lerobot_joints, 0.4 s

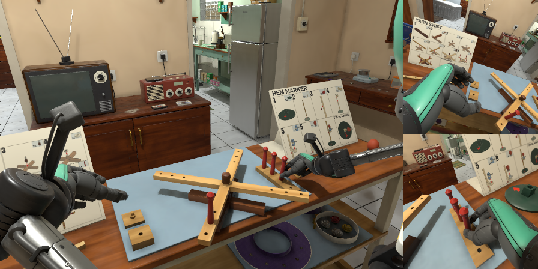R joints -20 42 -23 101 -37 -47 152, 390 -333 54, 67 25 -70, 36 -93 1, 3, tips 15 33 124, 16 58 125, 7 45 63, -10 41 57, -22 42 51. L joints -1 22 20 108 70 -73 15, 443 263 284, 7 -79 -62, -100 -9 0, 48, tips 15 -15 124, 21 -78 125, 4 -78 125, -12 -79 122, -27 -81 109. Torso joints 429. Base. Camera 62 443 552, 61 -68 -40, -75 -66 -2
{"right_j1.pos": -20.1, "right_j2.pos": 41.5, "right_j3.pos": -22.8, "right_j4.pos": 101.3, "right_j5.pos": -36.8, "right_j6.pos": -46.8, "right_j7.pos": 151.8, "right_grip.pos": 3, "right_thumb_x.pos": 15.3, "right_thumb_y.pos": 33.2, "right_thumb_z.pos": 124.2, "right_index_x.pos": 16.0, "right_index_y.pos": 58.0, "right_index_z.pos": 125.3, "right_middle_x.pos": 6.5, "right_middle_y.pos": 45.0, "right_middle_z.pos": 62.5, "right_ring_x.pos": -9.6, "right_ring_y.pos": 41.4, "right_ring_z.pos": 56.7, "right_little_x.pos": -21.7, "right_little_y.pos": 41.6, "right_little_z.pos": 51.3, "left_j1.pos": -1.3, "left_j2.pos": 22.0, "left_j3.pos": 20.2, "left_j4.pos": 107.8, "left_j5.pos": 69.5, "left_j6.pos": -73.5, "left_j7.pos": 14.8, "left_grip.pos": 50, "left_thumb_x.pos": 15.0, "left_thumb_y.pos": -15.2, "left_thumb_z.pos": 124.4, "left_index_x.pos": 21.0, "left_index_y.pos": -78.4, "left_index_z.pos": 125.2, "left_middle_x.pos": 4.1, "left_middle_y.pos": -78.3, "left_middle_z.pos": 125.4, "left_ring_x.pos": -12.4, "left_ring_y.pos": -78.7, "left_ring_z.pos": 121.6, "left_little_x.pos": -27.5, "left_little_y.pos": -80.8, "left_little_z.pos": 109.3, "t1.pos": 428.9, "forward.pos": 0.0, "left.pos": 0.0, "turn_left.pos": 0.0}

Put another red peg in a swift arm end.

{"right_j1.pos": -23.1, "right_j2.pos": 45.7, "right_j3.pos": -19.9, "right_j4.pos": 110.0, "right_j5.pos": -31.2, "right_j6.pos": -51.1, "right_j7.pos": 148.0, "right_grip.pos": 1, "right_thumb_x.pos": 16.9, "right_thumb_y.pos": 45.4, "right_thumb_z.pos": 120.2, "right_index_x.pos": 17.1, "right_index_y.pos": 47.9, "right_index_z.pos": 122.0, "right_middle_x.pos": 6.5, "right_middle_y.pos": 45.0, "right_middle_z.pos": 62.4, "right_ring_x.pos": -10.2, "right_ring_y.pos": 41.9, "right_ring_z.pos": 56.2, "right_little_x.pos": -21.4, "right_little_y.pos": 41.6, "right_little_z.pos": 51.1, "left_j1.pos": -1.3, "left_j2.pos": 22.0, "left_j3.pos": 20.1, "left_j4.pos": 107.8, "left_j5.pos": 69.5, "left_j6.pos": -73.4, "left_j7.pos": 14.7, "left_grip.pos": 50, "left_thumb_x.pos": 15.2, "left_thumb_y.pos": -15.1, "left_thumb_z.pos": 124.4, "left_index_x.pos": 21.0, "left_index_y.pos": -77.9, "left_index_z.pos": 125.3, "left_middle_x.pos": 4.1, "left_middle_y.pos": -78.4, "left_middle_z.pos": 124.9, "left_ring_x.pos": -12.5, "left_ring_y.pos": -78.5, "left_ring_z.pos": 121.6, "left_little_x.pos": -27.5, "left_little_y.pos": -80.8, "left_little_z.pos": 109.3, "t1.pos": 429.3, "forward.pos": 0.1, "left.pos": 0.0, "turn_left.pos": 0.0}
